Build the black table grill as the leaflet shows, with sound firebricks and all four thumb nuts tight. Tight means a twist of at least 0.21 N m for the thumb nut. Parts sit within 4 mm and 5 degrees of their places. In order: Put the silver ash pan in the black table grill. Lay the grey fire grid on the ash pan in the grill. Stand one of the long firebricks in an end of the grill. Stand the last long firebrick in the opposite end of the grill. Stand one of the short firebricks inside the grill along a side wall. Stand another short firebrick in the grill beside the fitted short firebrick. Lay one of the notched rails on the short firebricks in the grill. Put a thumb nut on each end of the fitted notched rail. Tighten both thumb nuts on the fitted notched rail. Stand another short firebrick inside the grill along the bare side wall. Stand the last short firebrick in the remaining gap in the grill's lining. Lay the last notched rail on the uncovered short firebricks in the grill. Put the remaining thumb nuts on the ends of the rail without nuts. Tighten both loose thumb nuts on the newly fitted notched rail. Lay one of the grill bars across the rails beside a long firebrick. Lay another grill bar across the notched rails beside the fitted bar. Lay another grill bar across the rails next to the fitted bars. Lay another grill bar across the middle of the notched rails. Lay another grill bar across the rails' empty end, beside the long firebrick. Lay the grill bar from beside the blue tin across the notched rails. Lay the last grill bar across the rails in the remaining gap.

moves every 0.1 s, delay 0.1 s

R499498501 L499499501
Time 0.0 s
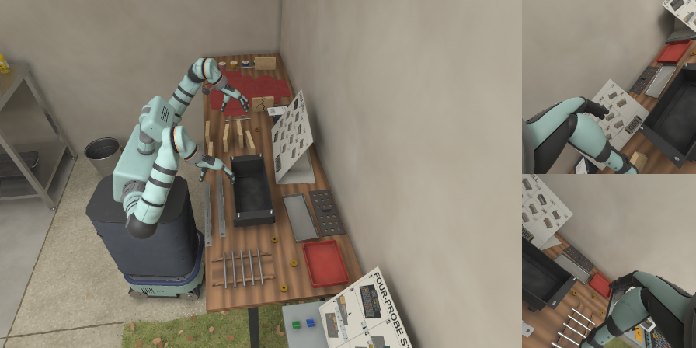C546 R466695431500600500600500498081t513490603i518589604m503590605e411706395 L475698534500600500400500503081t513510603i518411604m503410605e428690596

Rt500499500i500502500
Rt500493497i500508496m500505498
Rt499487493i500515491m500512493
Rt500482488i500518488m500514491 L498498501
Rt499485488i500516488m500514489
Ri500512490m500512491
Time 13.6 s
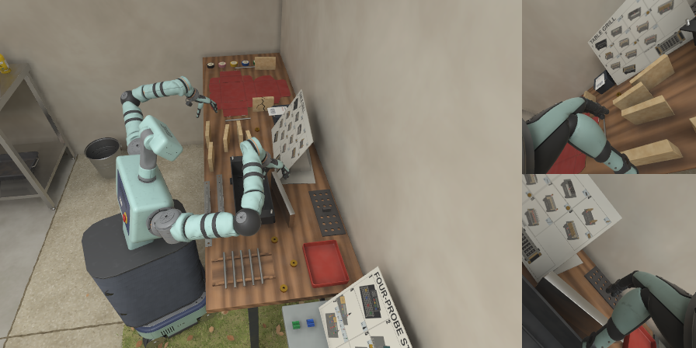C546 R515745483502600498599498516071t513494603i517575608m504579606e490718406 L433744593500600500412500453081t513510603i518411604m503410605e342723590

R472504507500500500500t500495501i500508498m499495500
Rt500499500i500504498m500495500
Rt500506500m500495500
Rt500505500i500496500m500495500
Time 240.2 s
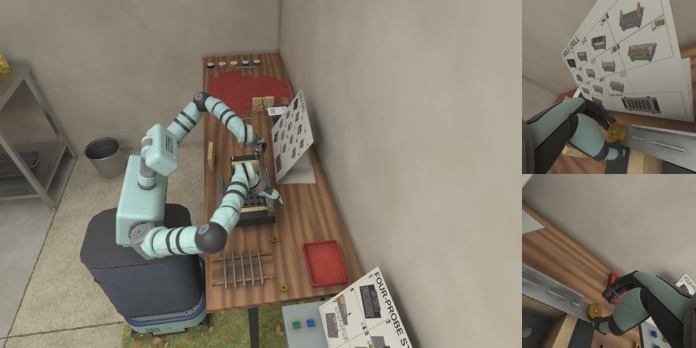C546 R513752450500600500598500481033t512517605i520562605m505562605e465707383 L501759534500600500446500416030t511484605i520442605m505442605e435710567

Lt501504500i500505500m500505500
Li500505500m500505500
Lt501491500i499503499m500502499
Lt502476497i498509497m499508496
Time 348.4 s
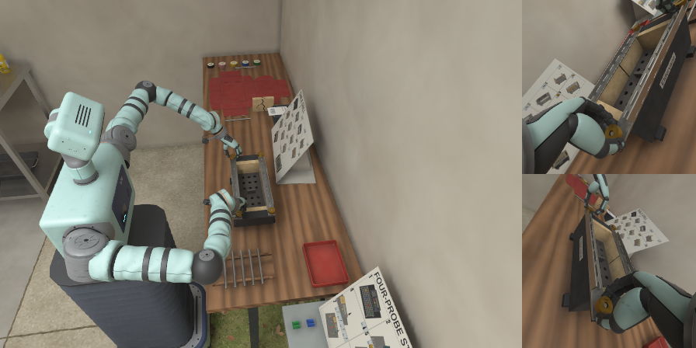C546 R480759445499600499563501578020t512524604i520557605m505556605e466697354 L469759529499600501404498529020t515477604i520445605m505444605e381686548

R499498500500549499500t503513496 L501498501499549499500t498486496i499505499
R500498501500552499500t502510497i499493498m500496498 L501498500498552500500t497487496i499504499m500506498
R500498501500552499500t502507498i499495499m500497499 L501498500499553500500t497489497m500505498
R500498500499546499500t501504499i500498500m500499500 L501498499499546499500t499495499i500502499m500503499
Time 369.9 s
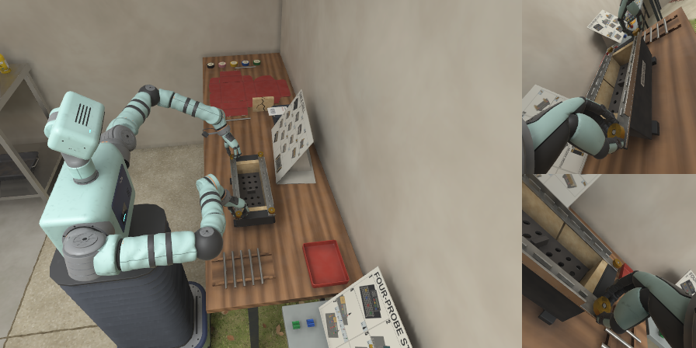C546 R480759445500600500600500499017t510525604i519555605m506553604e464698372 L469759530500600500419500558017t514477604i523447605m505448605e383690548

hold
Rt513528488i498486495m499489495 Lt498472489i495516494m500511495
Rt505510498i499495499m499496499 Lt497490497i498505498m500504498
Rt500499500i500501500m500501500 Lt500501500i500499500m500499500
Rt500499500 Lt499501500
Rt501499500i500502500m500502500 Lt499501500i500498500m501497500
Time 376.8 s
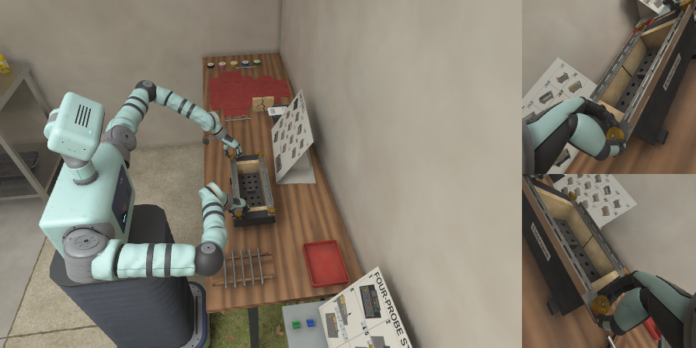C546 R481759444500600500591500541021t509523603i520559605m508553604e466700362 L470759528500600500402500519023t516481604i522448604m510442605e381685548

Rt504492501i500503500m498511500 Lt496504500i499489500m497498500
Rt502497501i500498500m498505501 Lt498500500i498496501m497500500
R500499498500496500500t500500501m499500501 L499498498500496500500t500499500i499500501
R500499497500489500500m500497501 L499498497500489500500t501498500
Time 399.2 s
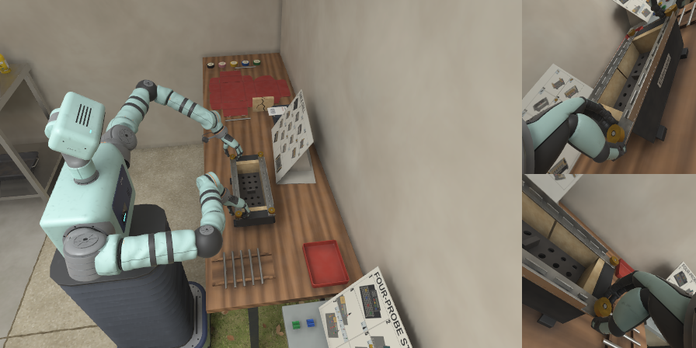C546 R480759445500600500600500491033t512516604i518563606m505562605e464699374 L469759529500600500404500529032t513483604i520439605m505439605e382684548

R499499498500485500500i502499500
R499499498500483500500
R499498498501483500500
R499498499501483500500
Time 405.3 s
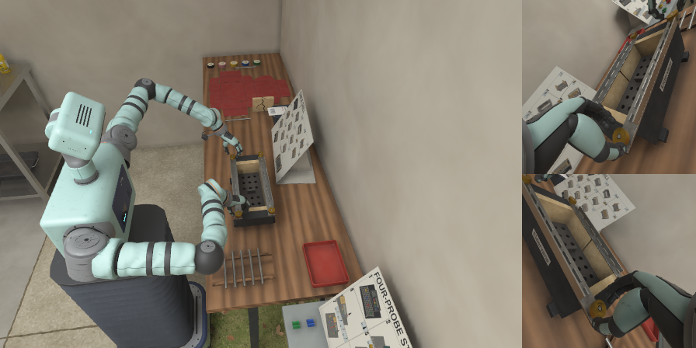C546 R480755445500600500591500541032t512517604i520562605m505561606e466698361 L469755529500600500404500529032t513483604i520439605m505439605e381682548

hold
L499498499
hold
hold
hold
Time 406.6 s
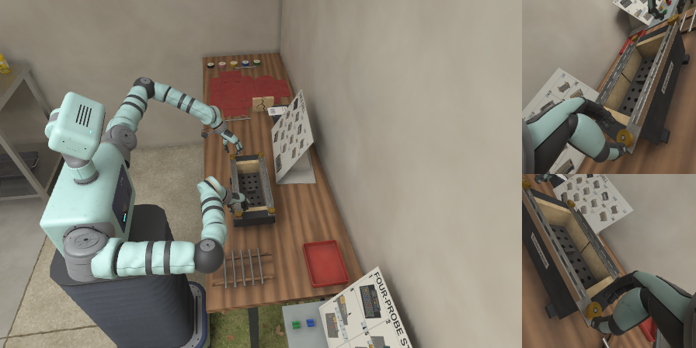C546 R480753445500600500591500541032t513517605i520562605m505561606e466697361 L469753529500600500404500529033t513484605i520438606m505438605e380681548

Lt500523499i498478499m499478501
Lt500521497i498480497m498477499
Lm499484499
hold
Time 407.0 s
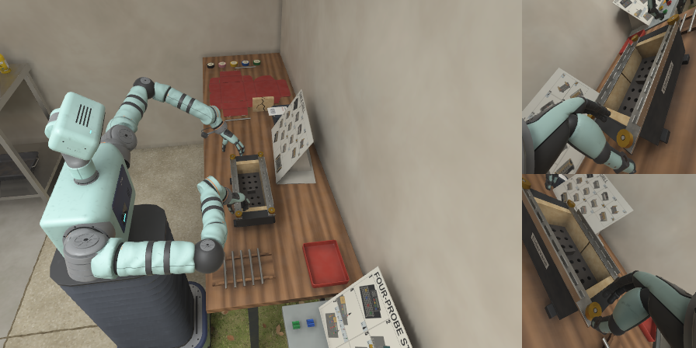C546 R480753445500600500591500541032t513517605i520562605m505561606e466697361 L469753529500600500404500529078t512506604i518414605m504416606e380681548

hold
hold
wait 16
R502492488
R505486476
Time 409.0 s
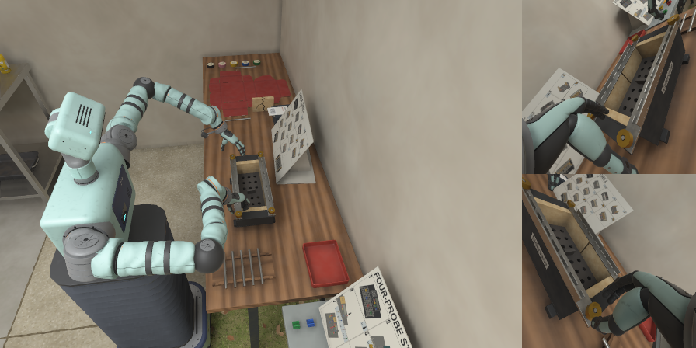C546 R480753445500600500591500541032t513517605i520562605m505561606e466697361 L469753529500600500404500529081t512510603i518411604m504411606e380681548

R507487463
R510490453
R512493449m500501500
R512495449
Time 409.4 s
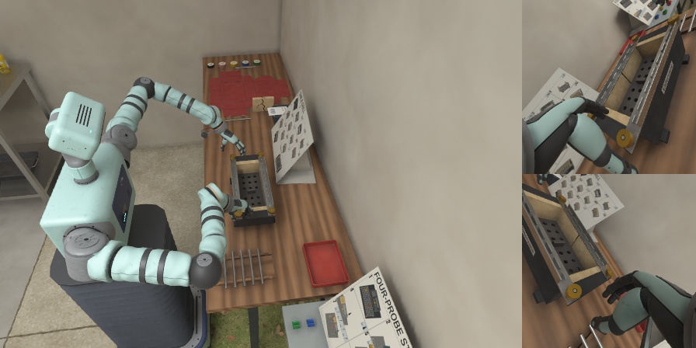C546 R484748431501600500591499541032t513517605i520562605m505561606e466693346 L469753529500600500404500529081t512510603i518411604m504411606e380681548

R511495449
R511496449
R511497449
R512497448
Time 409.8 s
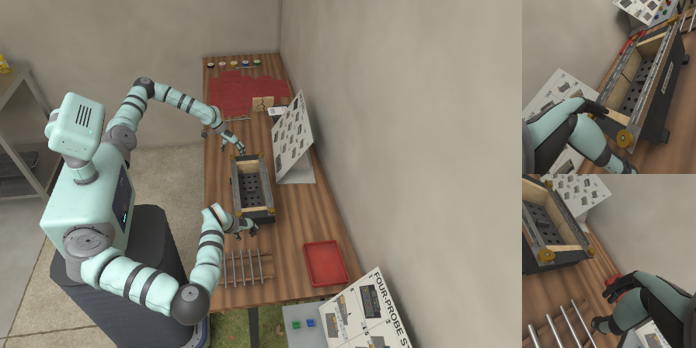C546 R489746408501600500591499541033t513517605i520562605m505562606e460691324 L469753529500600500404500529081t512510603i518411604m504411606e380681548

R512497448e475489462
R511497449500500501500
R511497449
R511498449
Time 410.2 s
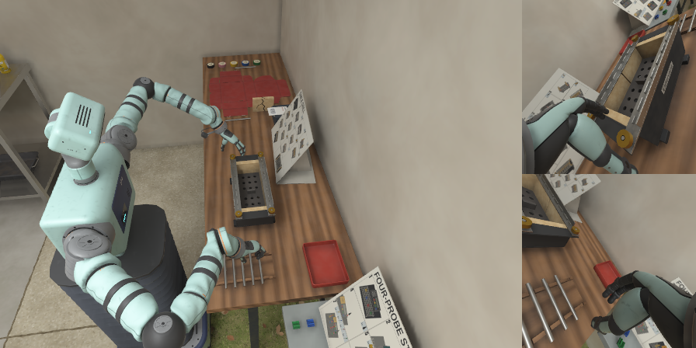C546 R495745386500600500591500541033t513517605i520562605m505562606e449687307 L469753529500600500404500529081t512510603i518411604m504411606e380681548

R512498449
R512497449
R512498449
R511498450
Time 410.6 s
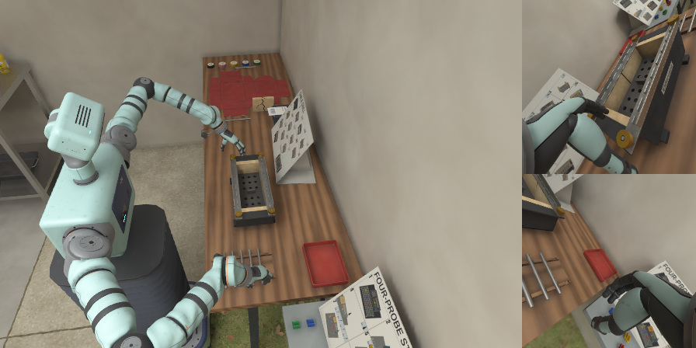C546 R501745363500600500591500542033t513517605i520562605m505562606e436683296 L469753529500600500404500529081t512510603i518411604m504411606e380681548

R510498455
R508498463
R504498479
R501499493
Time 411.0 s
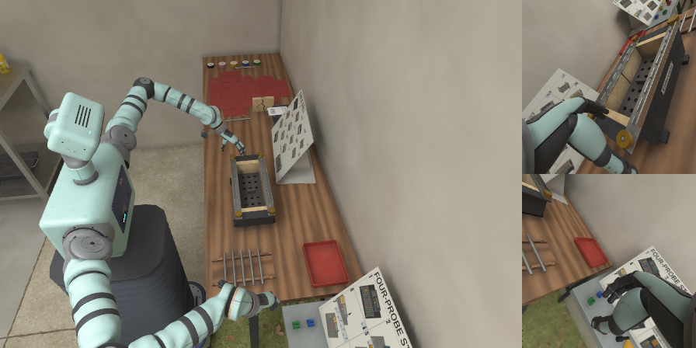C546 R505745344500600500591500542033t513517605i520562605m505562606e428680291 L469752529500600500404500529081t512510603i518411604m504411606e381681548

hold
hold
hold
hold
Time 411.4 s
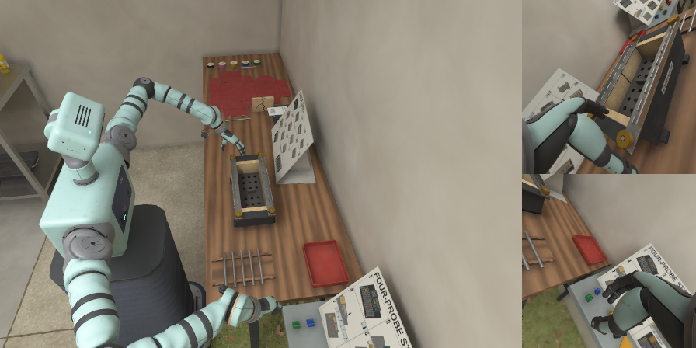C546 R506745342500600500591500541033t513517605i520562605m505562606e428680290 L469753529500600500404500529081t512510603i518411604m504411606e381681548

R498499500
R498499501
hold
hold
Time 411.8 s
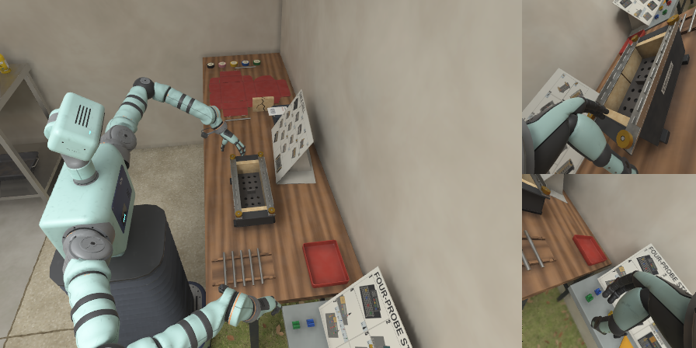C546 R506745342500600500591500541033t513517605i520562605m505562606e428680290 L469753529500600500404500529081t512510603i518411604m504411606e381681548

hold
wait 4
B500496499
B501483499
B501470499
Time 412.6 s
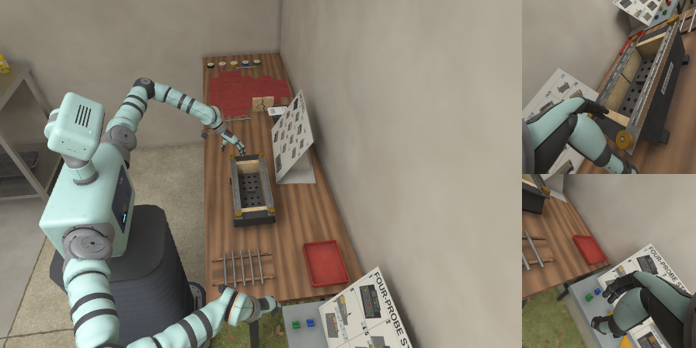C546 R506744342500600499591500541033t513517605i520562605m505562606e428680290 L470753528500600499404500529081t512510603i518411604m504411606e381681547

B501466499
B501472499
B500486499
hold
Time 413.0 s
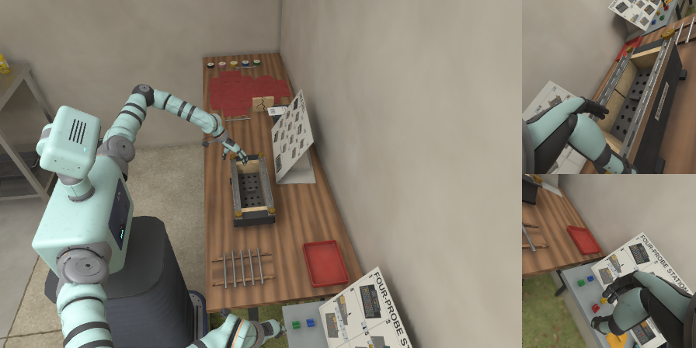C546 R508746325500600501591500541033t513517605i520562605m505562606e430680277 L473751512500600501404500530081t512510603i518411604m504411606e383681535

hold
hold
hold
hold
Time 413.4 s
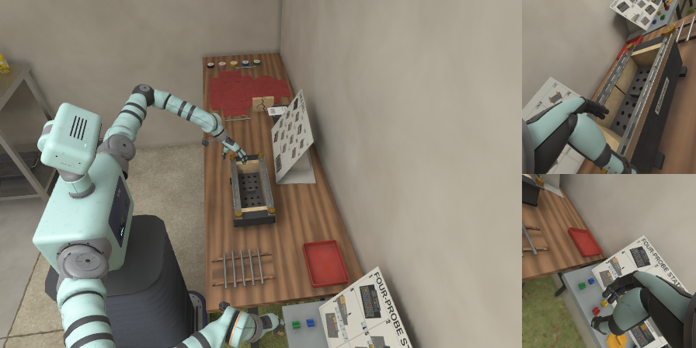C546 R507744330500600499591500541033t513517605i520562605m505562606e430680276 L472753517500600499404501529081t512510603i518411604m504411606e383681534

hold
hold
hold
hold
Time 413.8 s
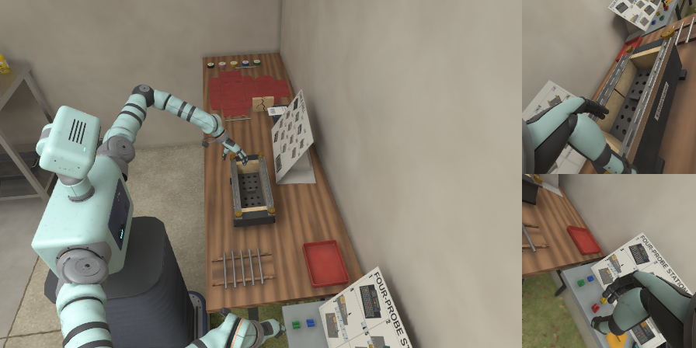C546 R508745327500600500591500541033t513517605i520562605m505562606e430680276 L473752513500600500404500530081t512510603i518411604m504411606e384681534

hold
hold
hold
hold
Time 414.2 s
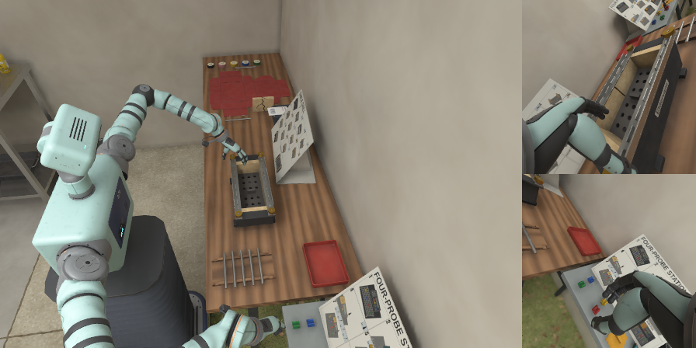C546 R508745328500600500591500541033t513517605i520562605m505562606e430680276 L472753515500600500404500530081t512510603i518411604m504411606e383681534

hold
hold
hold
hold
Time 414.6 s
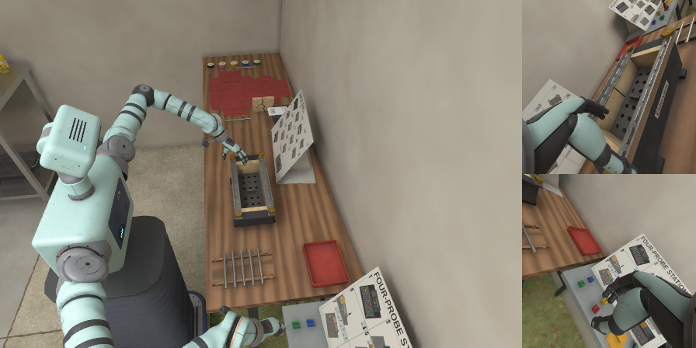C546 R508745328500600500591500541033t513517605i520562605m505562606e430680276 L472752514500600500404500530081t512510603i518411604m504411606e384681534

hold
hold
hold
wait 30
L494497488t500490502i500509502m500504500
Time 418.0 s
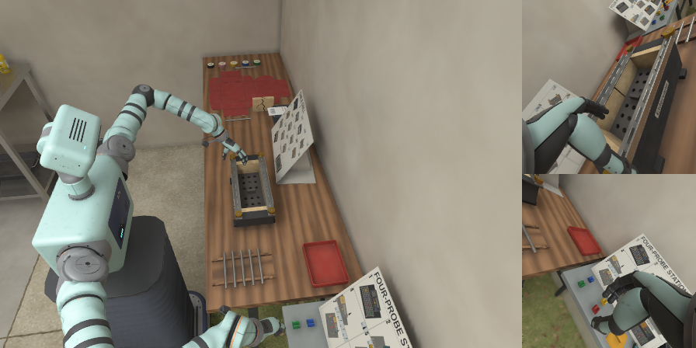C546 R508745328500600500591500541033t513517605i520562605m505562606e430680276 L472753514500600500404500530081t512510603i518411604m504411606e383681534

L489495474500499500500t500484502i500515502m500510500
L486495463500497500500t500483501i500516501m500511500
L484496454500496500500t500488500i500511500m500511500
L485497450500496500500t500490500i500510500m500511500
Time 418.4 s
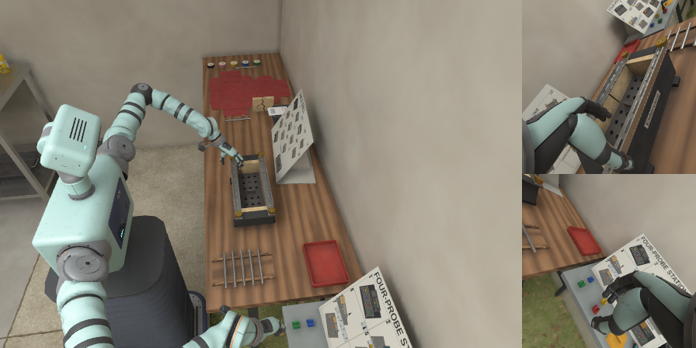C546 R508745328500600500591500541033t513517605i520562605m505562606e430680276 L469752505500600500404500527063t512497605i518424606m504419606e382680534

L488499449500495500500t500488500i500511500m500512500
L491500449499494500500t500487500i500511500m500512500
L492500449499494500500t500489500i500512500m500512500
L494500449499494500500t500492500i500506500m500513500
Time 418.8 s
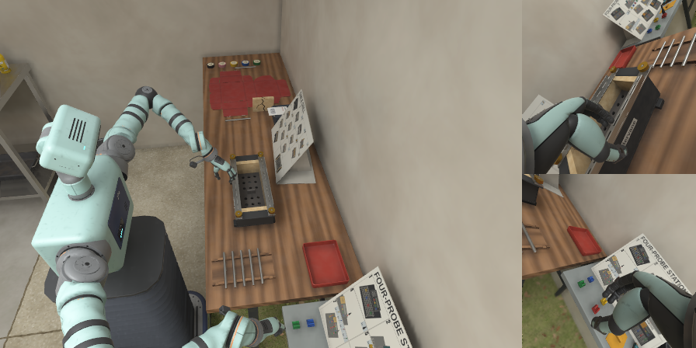C546 R508745328500600500591500541033t513517605i520562605m505562606e430680276 L464751482500600501402500520037t512484605i518437606m504432606e388685534

L496501449499494500500t500497500i500506500m500506500
L498503449500495500500t500497500m500506500
L499504449500495500500t501492498i500508498m500503499
L501506449500495500500t500499500i500501500
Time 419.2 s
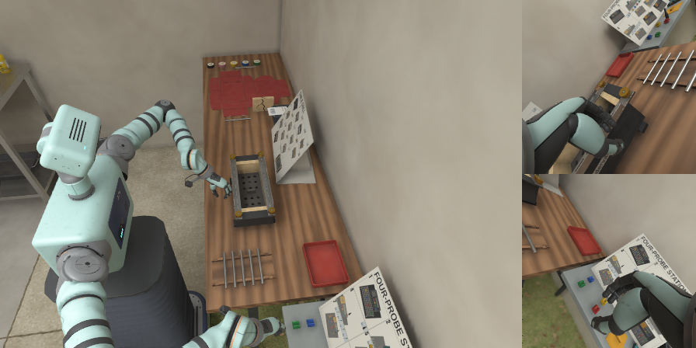C546 R508745328500600500591500541033t513517605i520562605m505562606e430680276 L462753460500600500401500511021t512477605i518445606m504443606e405699529

L504507450500494500500e550526460
L506508450500494500500
L507510451500495500500t500501500i500499500
L509513452500495500500
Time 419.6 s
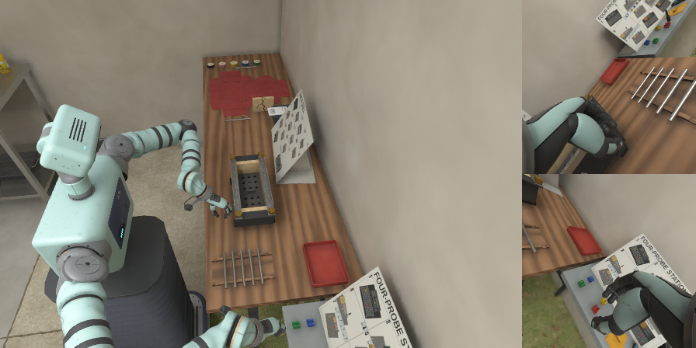C546 R508745328500600500591500541033t513517605i520562605m505562606e430680276 L464756437500600500400500503017t512475605i518446606m504446605e427711512

L510515454500495500500
L512518456500495499500
L514522459499494499500
L515528464499495500500
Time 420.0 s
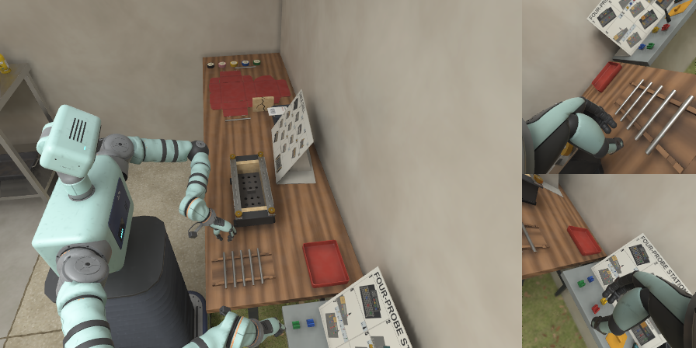C546 R508745327500600500591500541033t513517605i520562605m505562606e430680276 L470764416500600501400500495017t512475604i518446605m504446605e439720489

L514533471499496500500
L509533482499496499500e499514476
L505528491499497499500e498510486
L502516498
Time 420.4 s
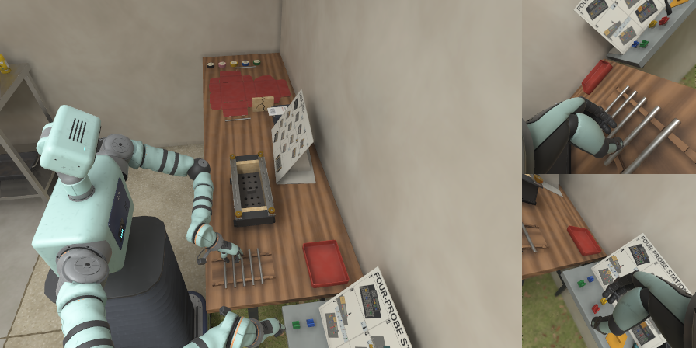C546 R508745327500600500591500541033t513517605i520562605m505562606e430680276 L476777402499600501401499487017t512475604i518446605m504446605e441728474

L499505501
L499500502
hold
hold
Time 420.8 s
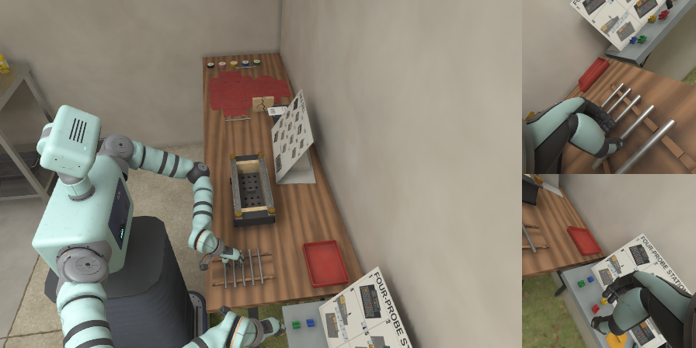C546 R508745328500600500591500541033t513517605i520562605m505562606e430680276 L476782402500600500401500486017t512475604i518446605m504446605e440729472

hold
L499499502
L499499503
hold
hold
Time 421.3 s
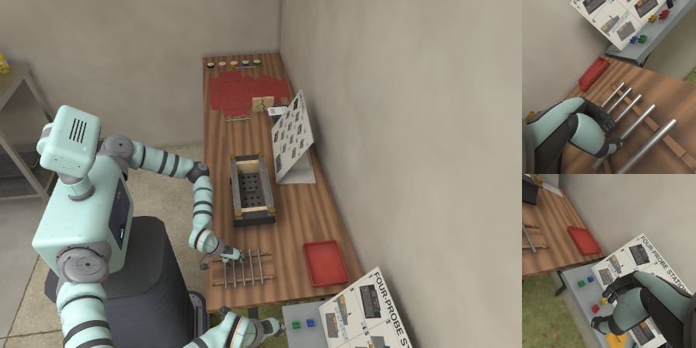C546 R508745327500600500591500541033t513517605i520562605m505562606e430680276 L477782402500600500401500486017t512475604i518446605m504446605e440729473

hold
L498504501
L498510501
L498512500500501500500
L498511500
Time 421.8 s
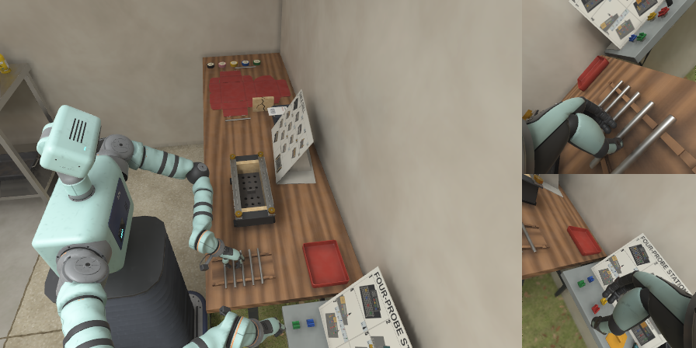C546 R508745327500600500591500541033t513517605i520562605m505562606e430680276 L476785402500600500401500486017t512475604i518446605m504446605e439730472

L499506501
hold
hold
Lt500498500i500503500m500502500
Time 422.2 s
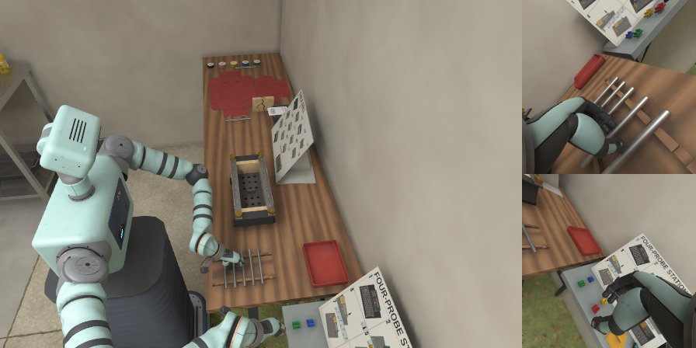C546 R508745327500600500591500541033t513517605i520562605m505562606e430680276 L476788402499600500401499487017t512475604i518446605m504446605e439732472

Lt500496500i500505500m500504500
Lt500496500i500505500
Lt500496500i500506500m500504500
Lt500496500i500501499m500504500
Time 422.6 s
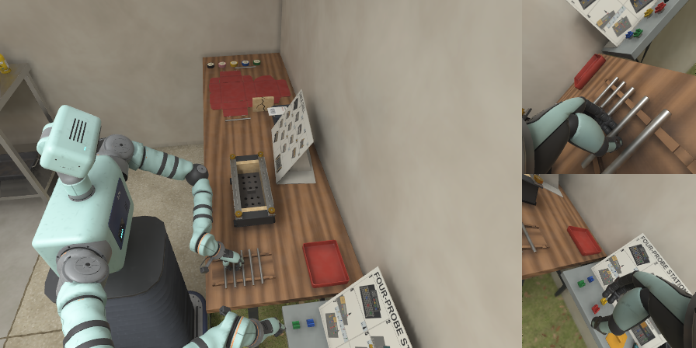C546 R508745327500600500591500541033t513517605i520562605m505562606e430680276 L476788402500600500401500487011t512472604i518449606m504449605e439732472

Lt500496500i500500499m500504500
Lt500499500i500503499m499500500
Lt501496498i500507499m500501499
Lt501493497i499509498m500502498
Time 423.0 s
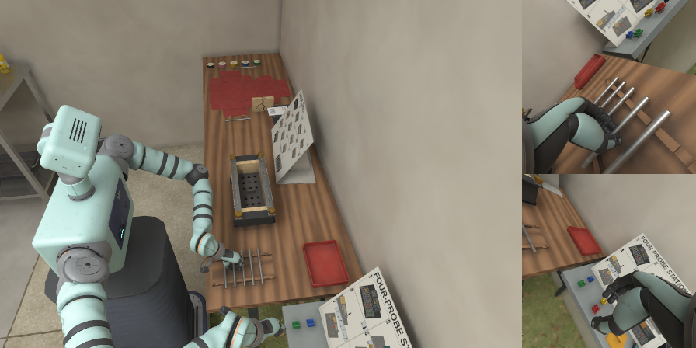C546 R508745327500600500591500541033t513517605i520562605m505562606e430680276 L476788402500600500401500487008t512470605i518450605m504450606e439732472

hold
Lm500503499
hold
hold
L499485502500506500500
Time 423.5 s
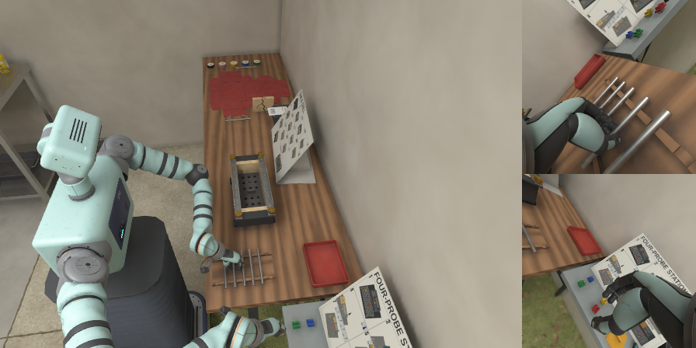C546 R508745327500600500591500541033t513517605i520562605m505562606e430680276 L476788402500600500401500487006t513470604i517452606m503451605e439732472

L500471505501512500500
L503462513501518500500e510470526
L506457521501523500500e508461537
L509458529501527500500e501459544
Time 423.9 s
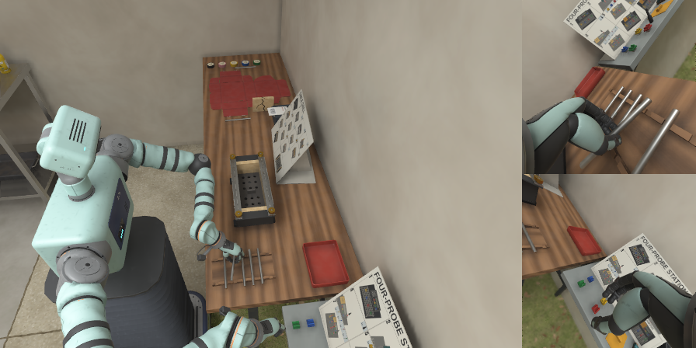C546 R508745327500600500591500541033t513517605i520562605m505562606e430680276 L477776406500600501400500509006t512470604i517452606m503451605e441724479

L511463534501530500500
L512467539502531500500
L513470541502530500500
L513474543501530500500
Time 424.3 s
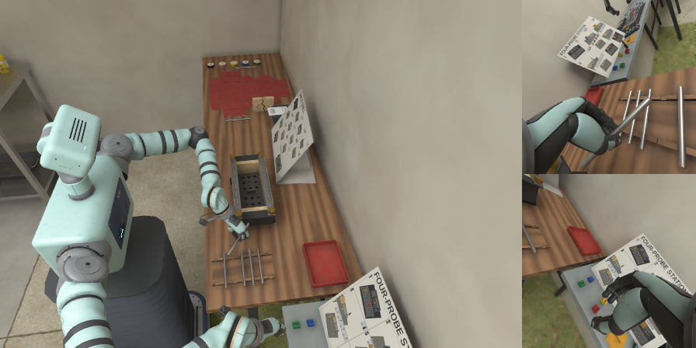C546 R508745328500600500591500541033t513517605i520562605m505562606e430680276 L483761421501600504414499551006t512470604i517452606m503451605e439707499

L514477545501531499500
L516480547501531499500
L517483548500530499500
L517489548500528499500
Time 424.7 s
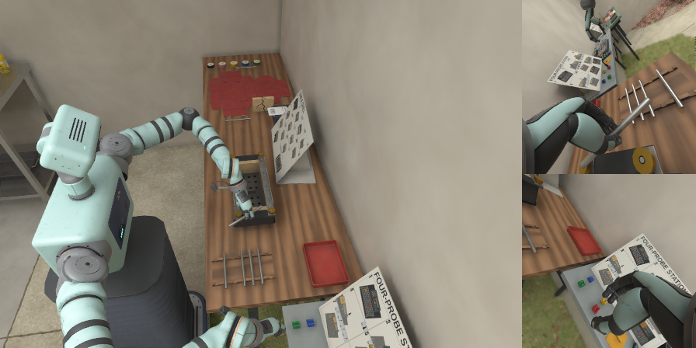C546 R508745328500600500591500541033t513517605i520562605m505562606e429680276 L489752441505600505446498584006t512470604i517452606m503451605e430694513

L516495547500527499500
L512504537500523499500
L508511525500518499500
L503508512500510499500
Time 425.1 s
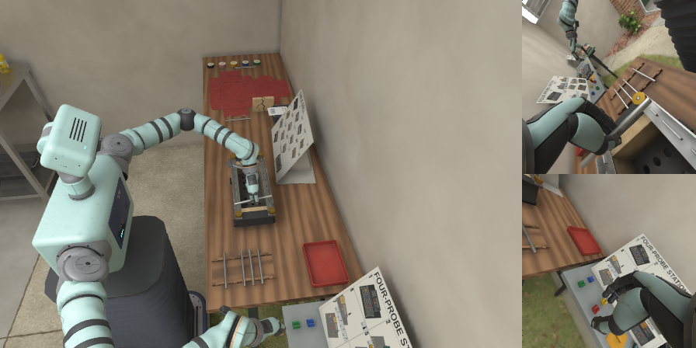C546 R508745328500600500591500541033t513517605i520562605m505562606e429680276 L495752458508600502481499598006t512470604i517452606m503451605e427697515

L500501504
hold
hold
L499499500
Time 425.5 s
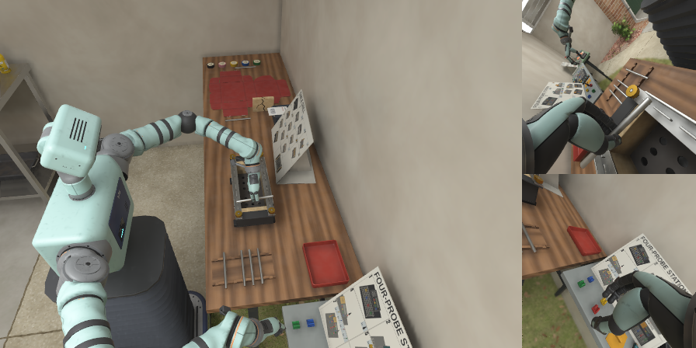C546 R508745328500600500591500541033t513517605i520562605m505562606e429680276 L496754460509600502487500599006t512470604i517452606m503451605e427699515

hold
L499499500
L499499499t500492498i500506498
hold
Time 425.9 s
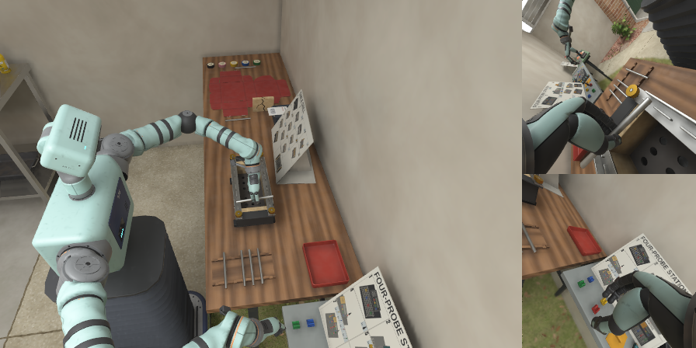C546 R508745328500600500591500541033t513517605i520562605m505562606e429680276 L496754460509600502487499599006t512470604i517452606m503451605e427699514

hold
hold
L499502500500498500500
L499506500500496500500
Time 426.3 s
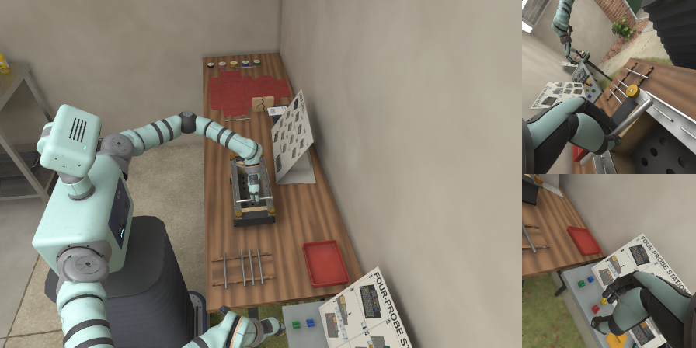C546 R508745328500600500591500541033t513517605i520562605m505562606e429680276 L496754460509600502486499599006t512470604i518453605m503451605e427699514

L498507500
L498507500
L496504500
L494501500
